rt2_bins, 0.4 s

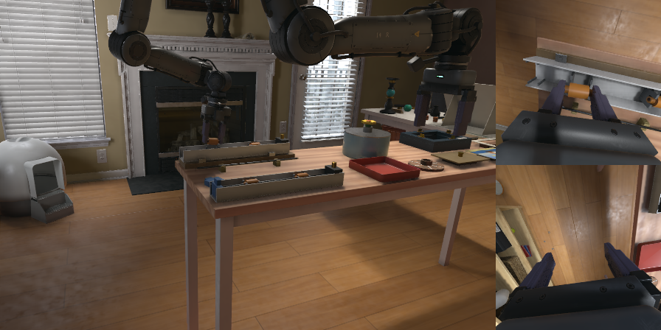R 560 -283 251, 0 0 -100, 0 100 0, 94. L 239 367 86, -12 0 -99, 99 1 -12, 48. Base. Camera -160 -846 399, 39 87 -30, 92 -40 3

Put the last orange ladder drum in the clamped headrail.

0 128 128 128 128 128 128 0 127 129 126 128 129 128 151 128 128 128
